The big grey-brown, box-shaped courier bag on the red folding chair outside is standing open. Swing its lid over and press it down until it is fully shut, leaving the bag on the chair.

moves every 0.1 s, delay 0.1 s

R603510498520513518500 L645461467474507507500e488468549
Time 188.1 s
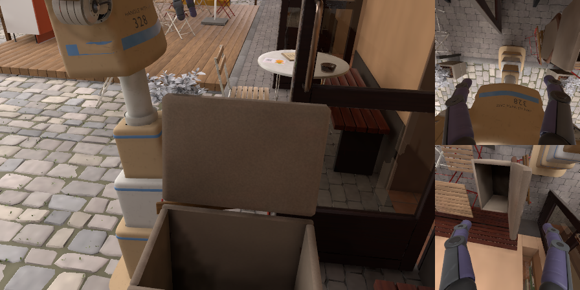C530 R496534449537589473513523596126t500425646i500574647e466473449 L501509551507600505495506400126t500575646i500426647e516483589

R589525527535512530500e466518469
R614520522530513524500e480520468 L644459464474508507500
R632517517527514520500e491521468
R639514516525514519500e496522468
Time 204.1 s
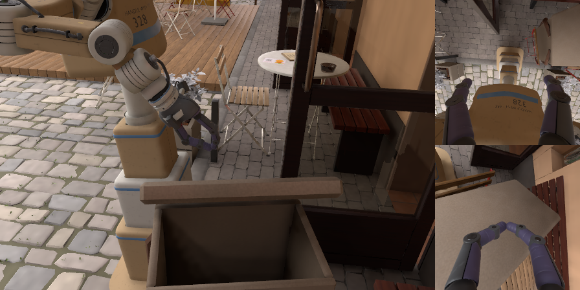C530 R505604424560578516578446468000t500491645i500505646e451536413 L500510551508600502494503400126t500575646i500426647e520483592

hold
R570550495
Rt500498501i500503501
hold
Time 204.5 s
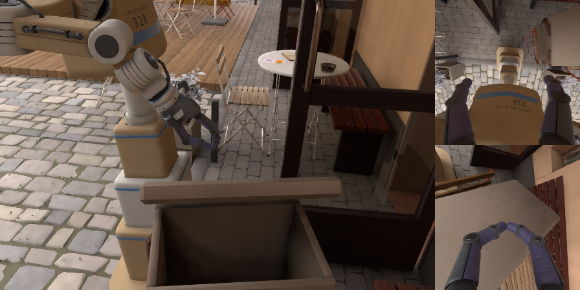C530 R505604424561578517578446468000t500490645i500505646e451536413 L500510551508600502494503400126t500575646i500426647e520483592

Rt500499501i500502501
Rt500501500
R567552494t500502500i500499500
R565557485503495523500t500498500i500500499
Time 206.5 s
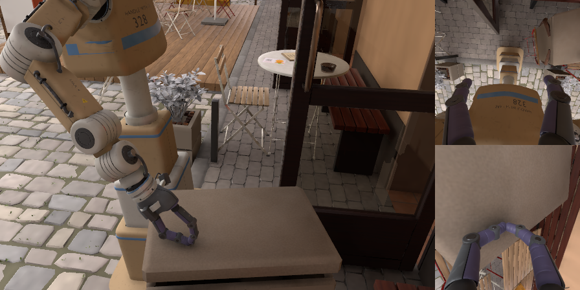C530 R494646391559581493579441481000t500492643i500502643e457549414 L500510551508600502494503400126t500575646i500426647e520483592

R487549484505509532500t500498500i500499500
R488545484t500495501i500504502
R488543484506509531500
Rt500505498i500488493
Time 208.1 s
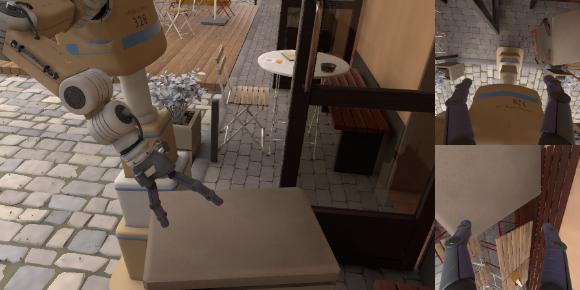C530 R493620391560579489576439478126t500424646i500575647e448533413 L500510551508600502494503400126t500575646i500426647e520483592

R629423499498492498500t500501500e471418520
R643392481483488494500e477402532
R680380492481480486500t500502500i500499499e487414531
R664446513490477498500e496442523
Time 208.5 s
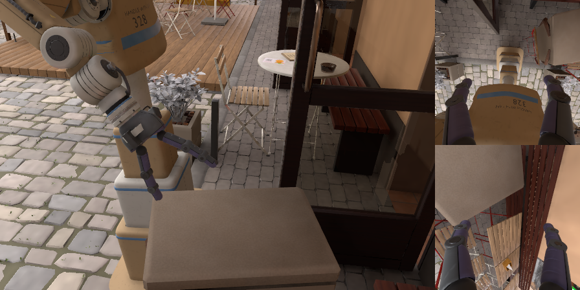C530 R494595386567571479569430482126t500425646i500575647e447516416 L500510551508600502494503400126t500575646i500426647e520483592

R627508511494479515500i500499500e500460517
R610519506493481521500e500463516
R622493498489481513500e493461517
hold
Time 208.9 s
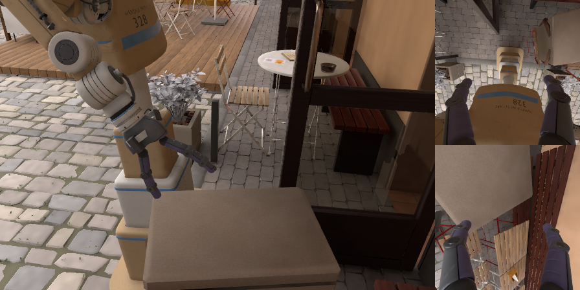C530 R489609395558581490578441478126t500426646i500574647e454513416 L500510551508600502494503400126t500575646i500426647e520483592

hold
hold
hold
hold
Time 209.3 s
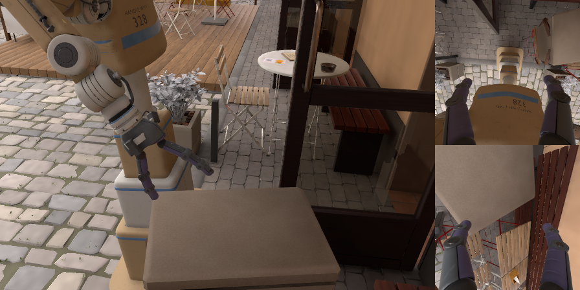C530 R489610395559580491578441478126t500426646i500574647e455513416 L500510551508600502494503400126t500575646i500426647e520483592

R644460488485482503500
hold
R644460487
hold
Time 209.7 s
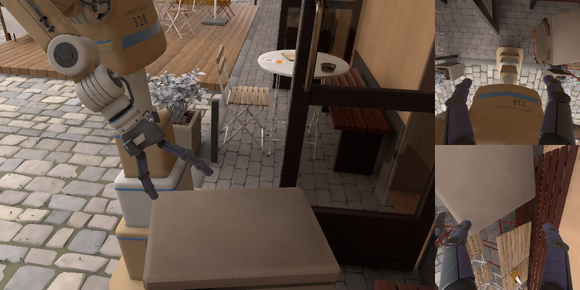C530 R489610395558581491578441477126t500426646i500574647e455513416 L500510551508600502494503400126t500575646i500426647e520483592

hold
hold
hold
hold
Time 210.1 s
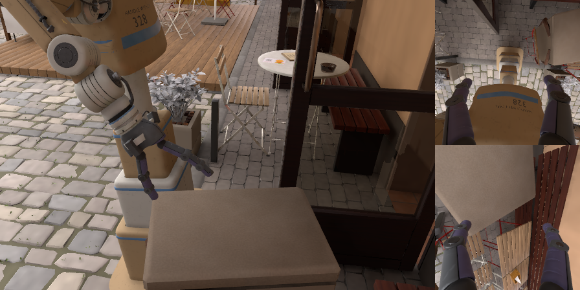C530 R489610395558581491578441477126t500426646i500574647e455513416 L500510551508600502494503400126t500575646i500426647e520483592

hold
hold
hold
hold
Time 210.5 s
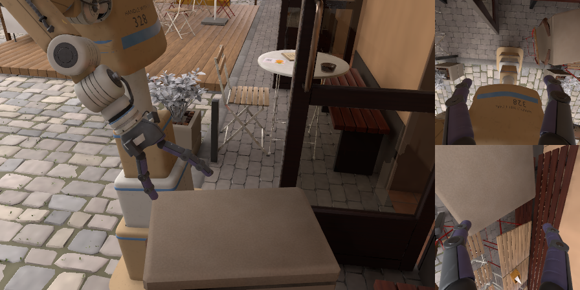C530 R489610395558581491578441477126t500426646i500574647e455513416 L500510551508600502494503400126t500575646i500426647e520483592

hold
hold
hold
hold
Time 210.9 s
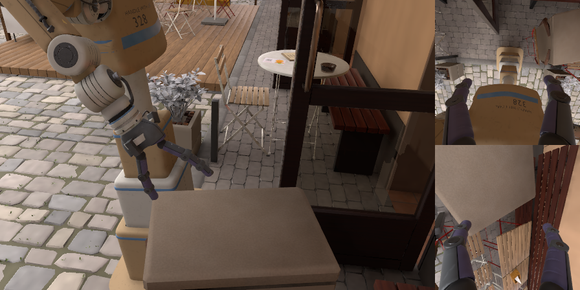C530 R489610395558581491578441477126t500426646i500574647e455513416 L500510551508600502494503400126t500575646i500426647e520483592

hold
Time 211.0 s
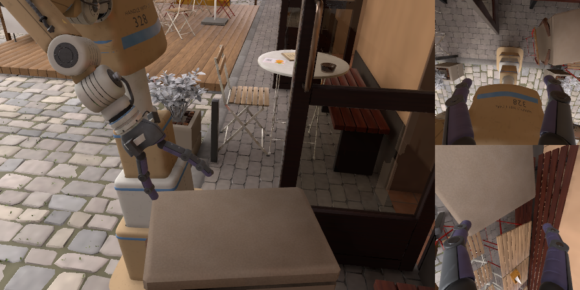C530 R489610395558581491578441477126t500426646i500574647e455513416 L500510551508600502494503400126t500575646i500426647e520483592

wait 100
L652462472
hold
hold
hold
hold
hold
hold
hold
hold
hold
hold
hold
hold
hold
hold
hold
hold
hold
hold
hold
hold
hold
hold
hold
hold
hold
hold
hold
hold
hold
hold
hold
hold
hold
hold
hold
hold
hold
done
